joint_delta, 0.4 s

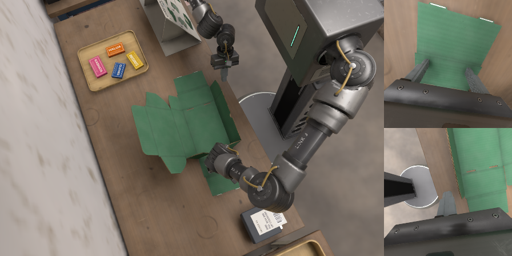R joints 50 35 -107 129 -41 -56 64, 265 -106 78, 16 37 -92, 99 -3 16, 0. L joints 65 35 -112 96 -53 -22 54, 416 249 15, 0 -4 -100, 100 -4 0, 88. Torso joints 867. Base. Camera 557 523 1325, -6 -34 -94, -94 34 -6

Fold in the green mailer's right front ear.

R368510530403790418128501 L488495498472519511478501 B500500500
